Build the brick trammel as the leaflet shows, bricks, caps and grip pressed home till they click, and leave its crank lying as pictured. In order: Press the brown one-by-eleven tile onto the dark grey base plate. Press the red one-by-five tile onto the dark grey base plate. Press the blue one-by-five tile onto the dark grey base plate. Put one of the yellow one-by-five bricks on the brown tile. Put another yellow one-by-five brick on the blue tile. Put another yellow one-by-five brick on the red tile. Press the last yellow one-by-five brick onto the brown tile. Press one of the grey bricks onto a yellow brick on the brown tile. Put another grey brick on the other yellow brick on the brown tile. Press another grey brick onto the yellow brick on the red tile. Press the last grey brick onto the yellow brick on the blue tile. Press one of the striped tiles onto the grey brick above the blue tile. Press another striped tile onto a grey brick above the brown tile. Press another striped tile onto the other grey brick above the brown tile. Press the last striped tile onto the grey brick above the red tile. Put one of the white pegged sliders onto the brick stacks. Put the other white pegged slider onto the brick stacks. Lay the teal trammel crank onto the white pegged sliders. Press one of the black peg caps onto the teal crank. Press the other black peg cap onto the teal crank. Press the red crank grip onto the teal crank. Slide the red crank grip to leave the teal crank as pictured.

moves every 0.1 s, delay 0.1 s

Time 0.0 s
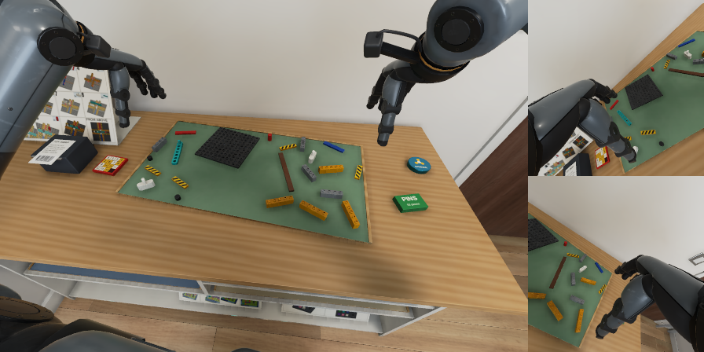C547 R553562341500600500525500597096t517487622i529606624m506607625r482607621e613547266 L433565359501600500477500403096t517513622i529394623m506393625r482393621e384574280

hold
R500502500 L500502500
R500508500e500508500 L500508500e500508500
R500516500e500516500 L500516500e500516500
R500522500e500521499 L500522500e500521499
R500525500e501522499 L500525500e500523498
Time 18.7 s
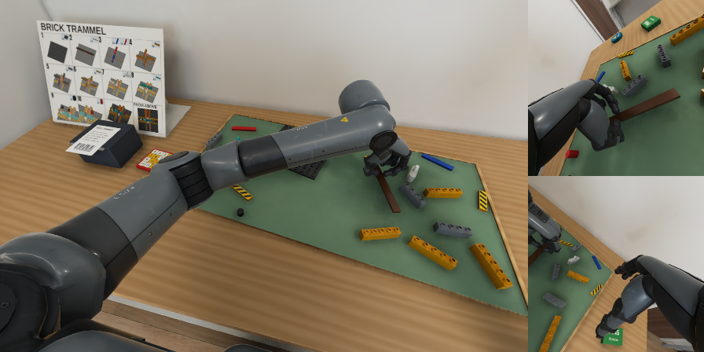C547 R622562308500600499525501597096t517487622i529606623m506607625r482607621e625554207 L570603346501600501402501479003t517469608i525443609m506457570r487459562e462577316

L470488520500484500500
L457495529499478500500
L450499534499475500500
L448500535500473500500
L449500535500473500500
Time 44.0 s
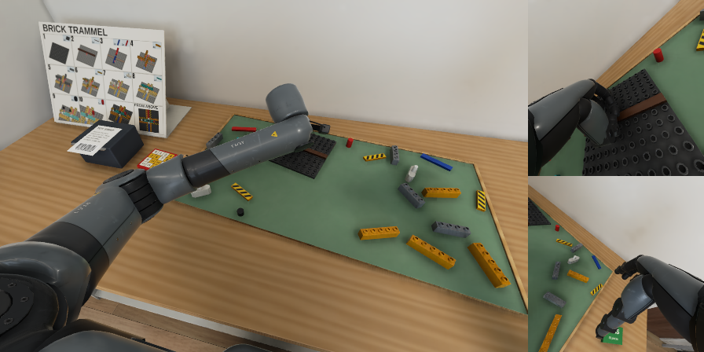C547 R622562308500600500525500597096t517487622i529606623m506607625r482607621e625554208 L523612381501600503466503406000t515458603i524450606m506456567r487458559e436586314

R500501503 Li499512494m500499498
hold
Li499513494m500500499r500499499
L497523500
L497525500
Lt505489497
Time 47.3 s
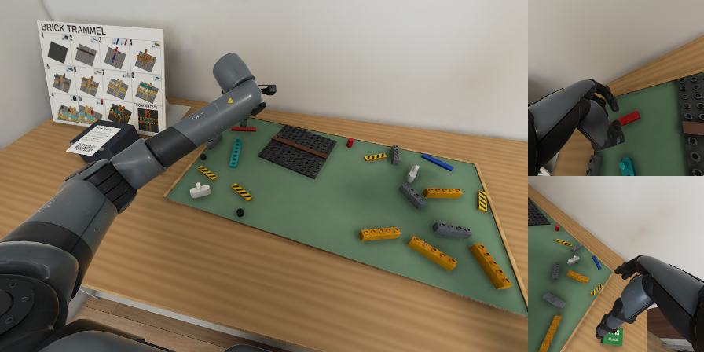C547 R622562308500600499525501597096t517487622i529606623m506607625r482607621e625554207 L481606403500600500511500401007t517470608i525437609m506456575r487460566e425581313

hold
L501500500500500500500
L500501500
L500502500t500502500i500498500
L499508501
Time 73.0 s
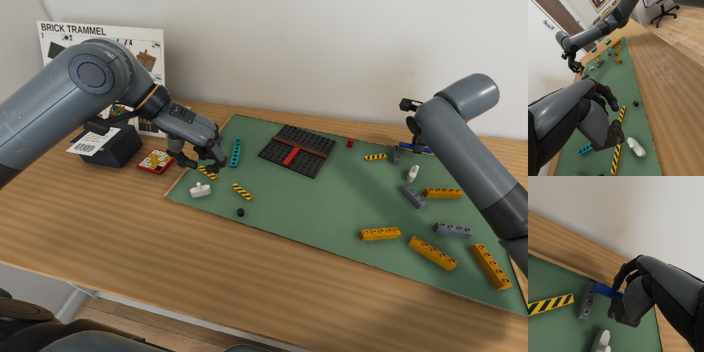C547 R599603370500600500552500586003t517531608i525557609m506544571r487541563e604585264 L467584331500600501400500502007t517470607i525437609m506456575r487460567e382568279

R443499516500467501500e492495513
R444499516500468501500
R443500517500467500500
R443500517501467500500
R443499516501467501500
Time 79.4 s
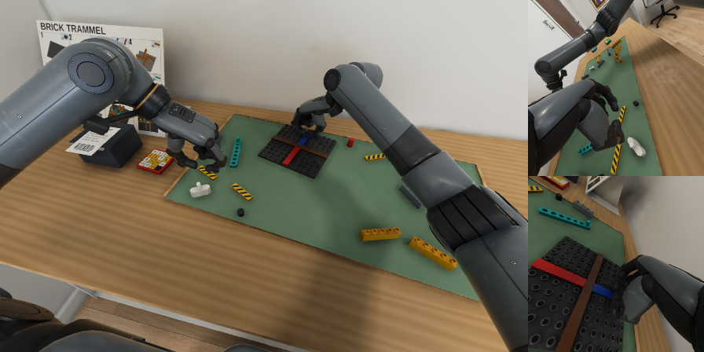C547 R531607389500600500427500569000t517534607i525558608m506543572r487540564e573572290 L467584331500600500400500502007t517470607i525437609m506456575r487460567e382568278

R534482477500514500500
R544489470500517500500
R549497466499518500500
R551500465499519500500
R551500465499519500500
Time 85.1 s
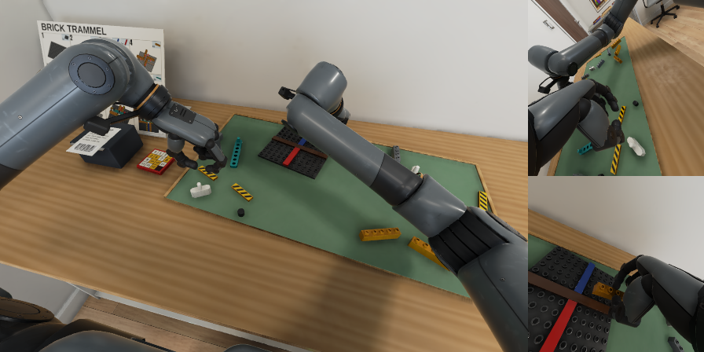C547 R539602376501600500565500576003t517531607i525558609m506545565r487542558e576580286 L467584331500600501400500502007t517470607i525437609m506456575r487460567e382568278

hold
R500502500501500500500
R501500500
hold
R500501500500501501500
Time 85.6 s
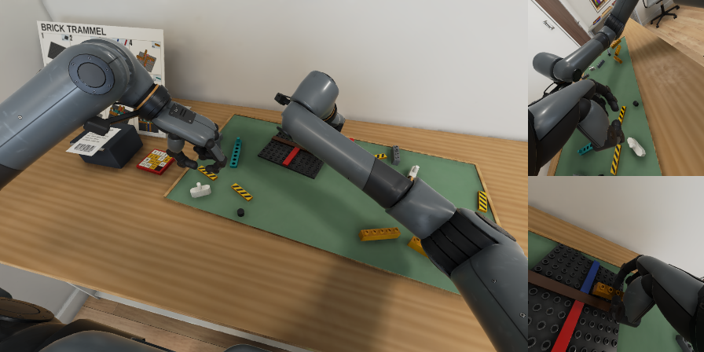C547 R538605376501600500566500575003t517531607i525558609m506545565r487542558e573581287 L467584331500600501400500502007t517470607i525437609m506456575r487460567e382568278

R499504500501502503500
R499506500501502503500
R500505500
R500503500500501501500
R499502499
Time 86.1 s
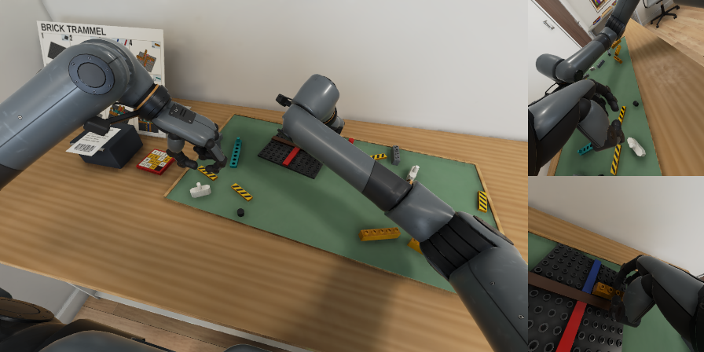C547 R537607377497600501568501573003t517531607i525558609m506545565r487542558e573583286 L467584331500600501400500502007t517470607i525437609m506456575r487460567e382568278

R498502499t502504499i500495497
R498501499
R498501499
R499501500
hold
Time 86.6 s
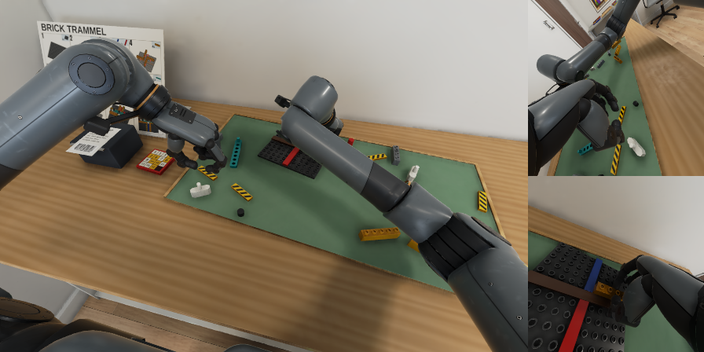C547 R537608376497600501569501573003t517531607i525557609m506545565r487542558e573583286 L467584331500600501400500502007t517470607i525437609m506456575r487460567e381568279

hold
Rt501506498i499494497
R500501500t502512496i499489494m500500501
R500505500t503518492i499484489
R500509500t503519491i498482488m500500499r500501499
R500514500
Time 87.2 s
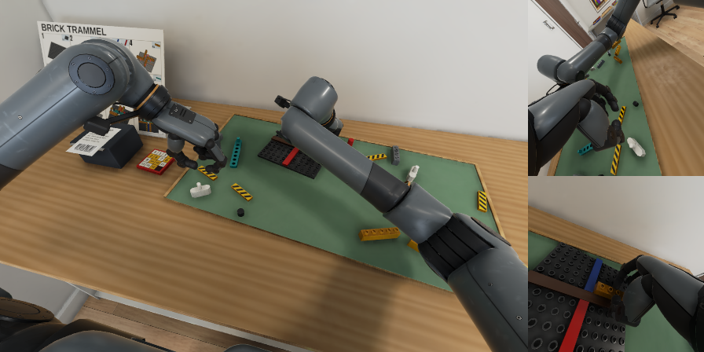C547 R537608377497600502569501573003t517532607i525558609m506545566r487542558e573583286 L467584331500600501400500502007t517470607i525437609m506456575r487460567e382568279

R500518500r500501498
R501515500m500500499
R501515500
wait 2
R501506500t502510497i499490495
R501499500t500500501i500499500
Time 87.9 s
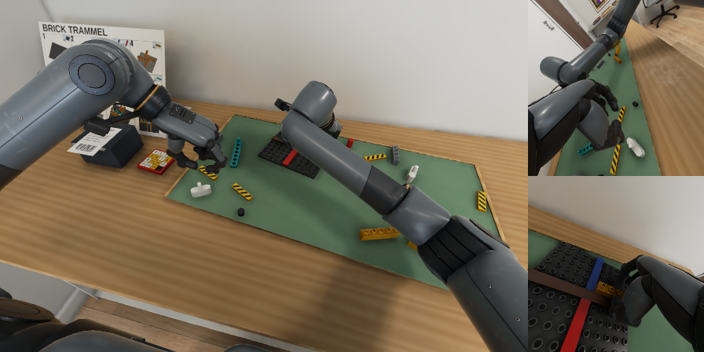C547 R537609377497600503568500573003t516532606i525558609m506545564r486543556e573584286 L467584331500600501400500502007t517470607i525437609m506456575r487460567e382568279

R501498500t500499500i500501500
R501497500t500498500i500502500
R501491499t500497500i500503499
R502484497500497500500t500497500i500503499e507493501
R511483487500488500500t501497500i501506500m500499503r500499503
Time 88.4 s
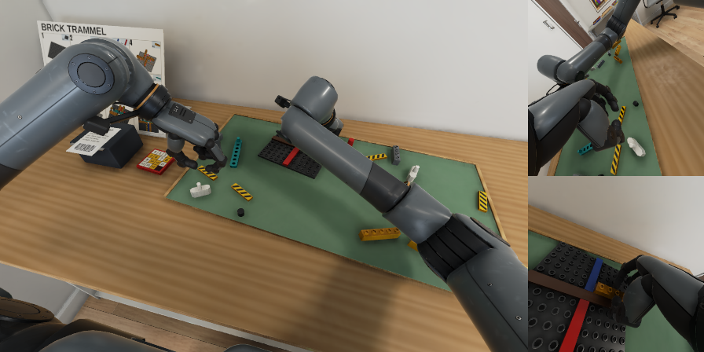C547 R537607376497600501569502573006t516530607i525560609m506545564r486543556e573583286 L467584331500600501400500502007t517470607i525437609m506456575r487460567e382568279

R522486475500480500500t501499500m500500506r500498506
R531492465500473500500t501500501m500500506r500497507
R535497460500470500500m500500506r500498506
R536500458500468499500m500500505r500499505e553507449
R537500457500467499500m500500504r500500503
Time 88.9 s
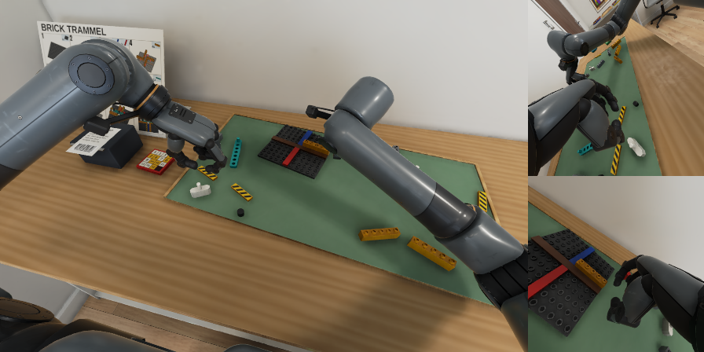C547 R549601362497600500535501594011t517527607i526565609m506544570r487540563e594587272 L467584331500600501400500502007t517470607i525437609m506456575r487460567e381568278

R537500457500468500500m500500503
R536500457500468500500
R536500457499468500500
R536500457499468500500
R536500457500468500500
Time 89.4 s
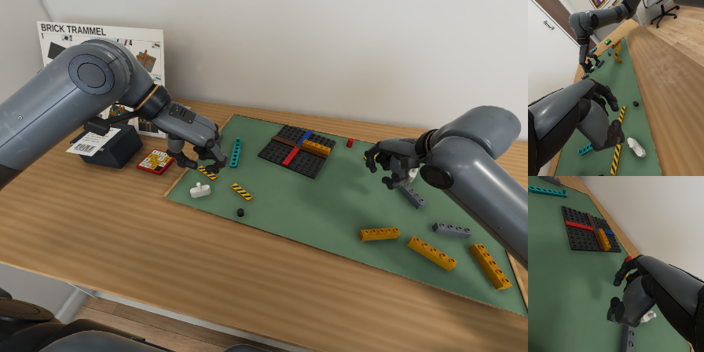C547 R571601336499600499469500595010t517528608i526566609m506544575r487540566e618583235 L467584331501600501400501502007t517470607i525437609m506456575r487460567e381568278

R537500457500468500500
R537499458500467500500e505493464
R536499458500467500500
R536500458500468500500t500499500
R537500458500469500500
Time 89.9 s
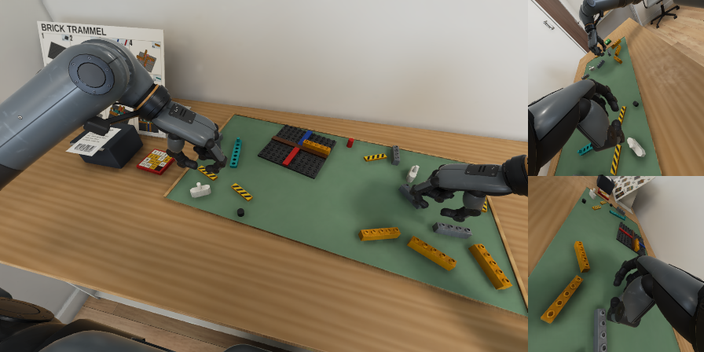C547 R589601315501600501424500564010t517528608i526566609m506544575r487540566e621580217 L467584331500600501400500502007t517470607i525437609m506456575r487460567e381568279

R535502460499470500500
R531505465499473500500
R522508476499480500500
R513509485499487500500e502494497
R507506493499493500500e503491498
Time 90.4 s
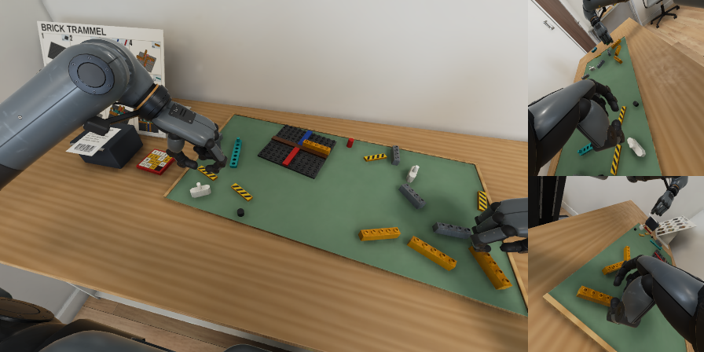C547 R605603296500600502402500519011t517527608i526566609m506544575r487540566e621579210 L467584331500600501400500502007t517470607i525437609m506456575r487460567e381568279

R503502498e501496500
hold
hold
R497505497499501500500
R494511494498502500500
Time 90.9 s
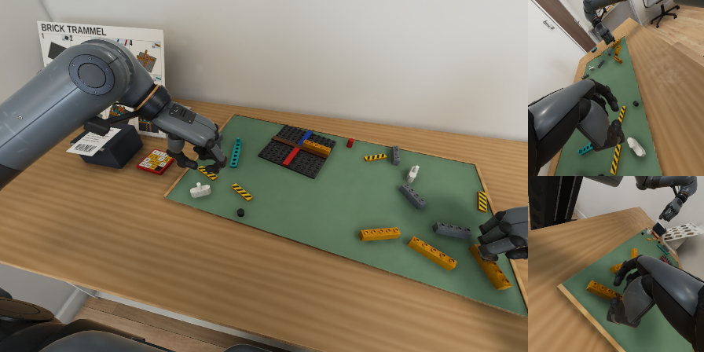C547 R607605294500600501401500513011t517527608i526566609m506544575r487540566e621577209 L467584331500600501400500502007t517470607i525437609m506456575r487460567e382568278

R495511495
R498509498
R500507500
R500506500
R500503500
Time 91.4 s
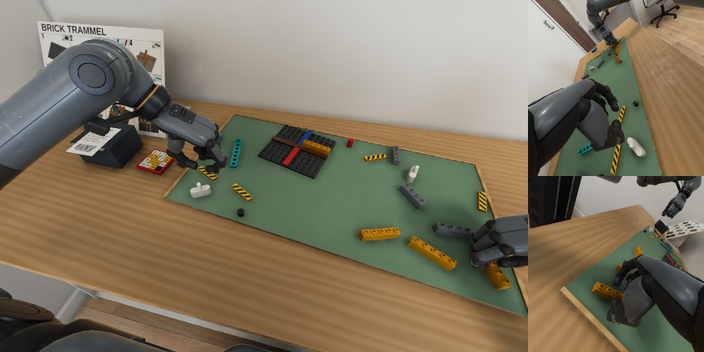C547 R605610292500600499401500514011t517527608i526566609m506544575r487540566e620579207 L467584331500600501400500502007t517470607i525437609m506456575r487460567e381568278

hold
hold
Rt500505500i499495500
hold
Ri499495500
Ri499495500
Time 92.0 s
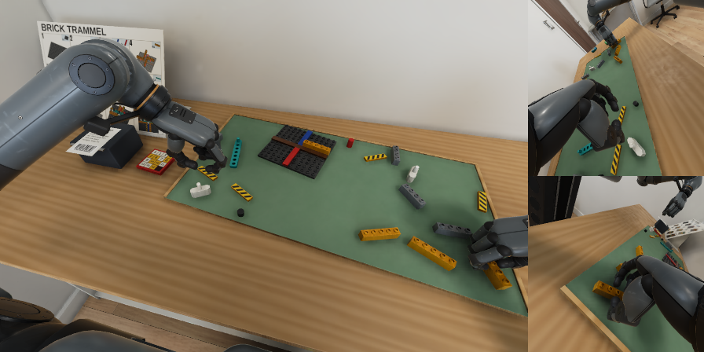C547 R605611292500600499401500514006t517530608i525562609m506544575r487540566e620579207 L467584331500600501400500502007t517470607i525437609m506456575r487460567e381568278

Ri499495500
Rt501498499i500499499
Rt501501498i500498498m500500498r500500498
Rm500500497r500500497
Rt501504499i500496499
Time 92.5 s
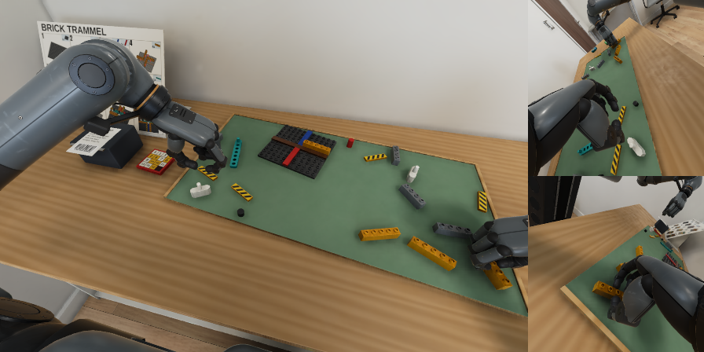C547 R605611292500600499401500514005t517530607i525559609m506544575r487540566e620579207 L467584331500600501400500502007t517470607i525437609m506456575r487460567e382568278

R500498500t500504499m500500497r500500497
R500492500m500500497r500500497
R500484500t500504499m500500497
R497479503i500496498m500500497r500500497
R492477509500502500500t501504499m500500497r500501498
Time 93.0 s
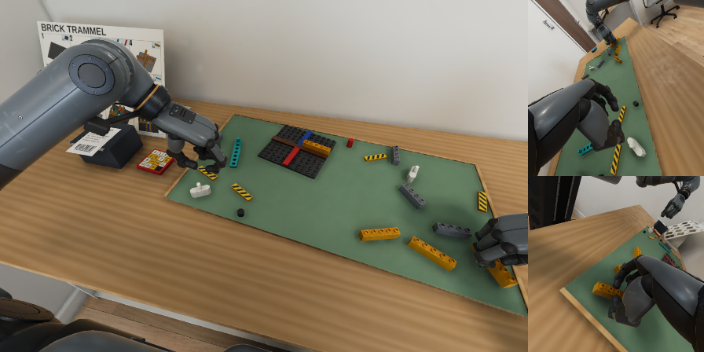C547 R605607292500600500401500515003t517531607i525558609m506544570r487540561e621578207 L467584331500600501400500502007t517470607i525437609m506456575r487460567e381568278

R483480522500504500500m500500497r500501498
R471488538500506500500
R464495548500508500500
R461499551500508500500m500501499r500501499
R460500552501508500500
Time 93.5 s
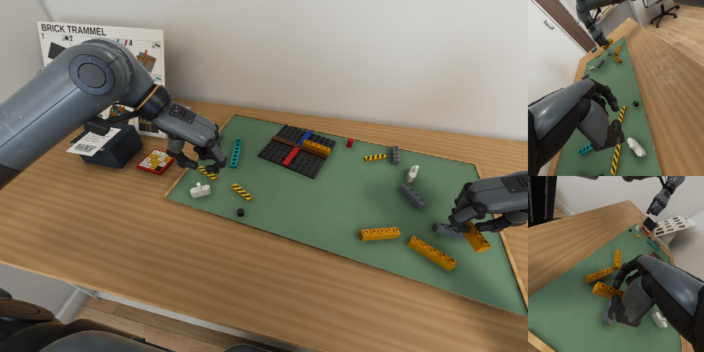C547 R594599307501600499403501523003t516531607i525558609m506544566r487541559e623576222 L467584331500600501400500502007t517470607i525437609m506456575r487460567e381568279

R459500552501509500500
R459500552501509500500
R460500552502508500500
R460500552502508500500
R459500552501509500500
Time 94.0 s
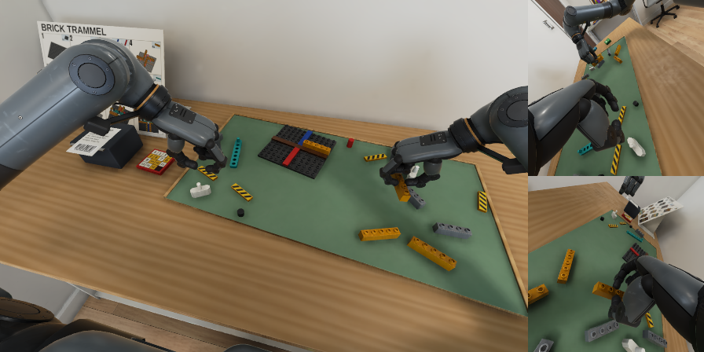C547 R570599338501600499408501539004t517531607i525558609m506545565r487542558e614579254 L467584331500600501400500502007t517470607i525437609m506456575r487460567e381568278

R459500552501509500500
R460501552501509500500
R460501552502509500500
R459500552502508500500
R459500552501508500500
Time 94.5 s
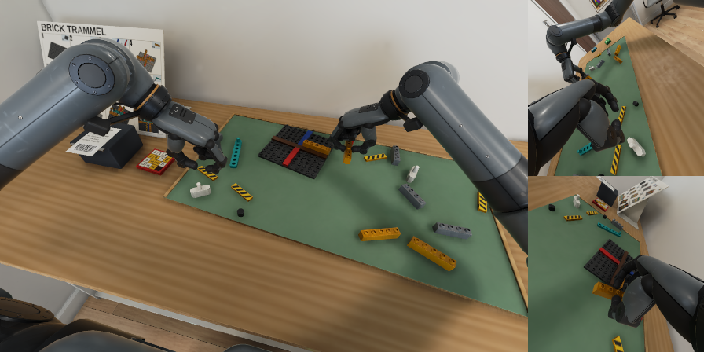C547 R550599364501600499415501552004t517531607i525558609m506545565r487542558e599576274 L467584331500600501400500502007t517470607i525437609m506456575r487460567e381568278

R459501553501509500500
R462503548502508500500
R467506541502507500500
R477511529502505500500
R490518513
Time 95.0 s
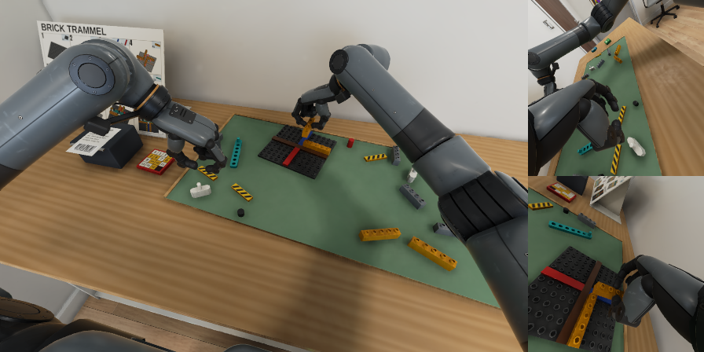C547 R529600391500600499423501564004t517531607i525558609m506545565r487542558e571565293 L467585331500600501400500502007t517470607i525437609m506456575r487460567e382568278

R499517503501501500500
R502509500
hold
R499500500
hold
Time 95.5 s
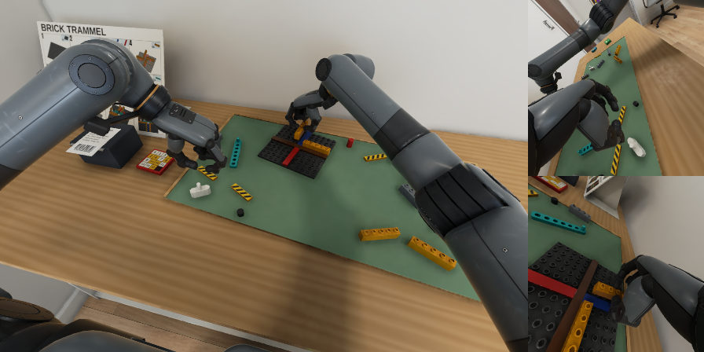C547 R527606394500600500425500566004t517531607i525558609m506545565r487542558e566565294 L467584331500600501400500502007t517470607i525437609m506456575r487460567e381568278

R499502499500501500500
R499504496500503500500
R499505495500504501500
R500505497
R500504499
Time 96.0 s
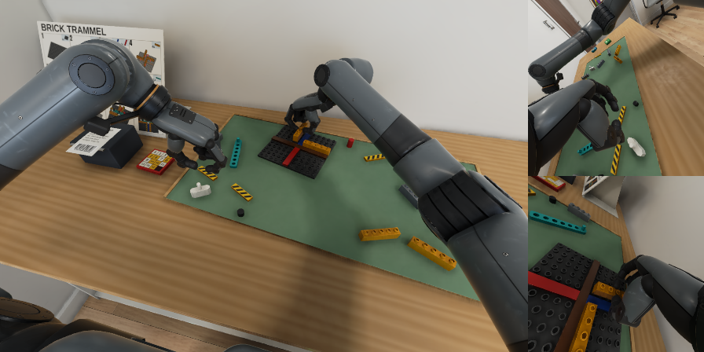C547 R526607393500600500427500569004t517531607i525558609m506545565r487542558e569568293 L467584331500600501400500502007t517470607i525437609m506456575r487460567e382568278

R500503499
R500501498
R501501498
R501501498
hold
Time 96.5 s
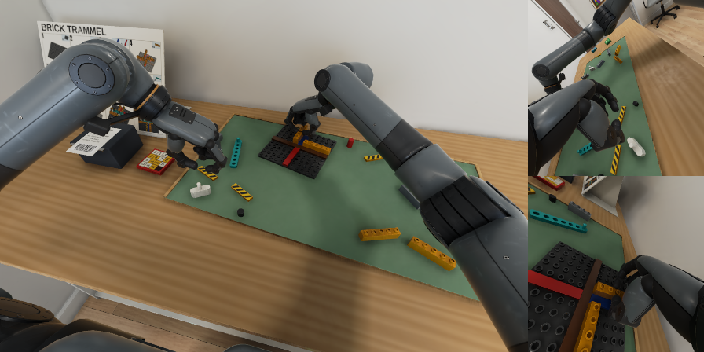C547 R526608392499600500428500569004t517531607i525558609m506545565r487542558e570569292 L467584331500600501400500502007t517470607i525437609m506456575r487460567e382568278

hold
hold
Rt501508497i499491495m500499501r500500501
Rt503514494i499486491
R500504500t504519492i499482488m500500499r500501500
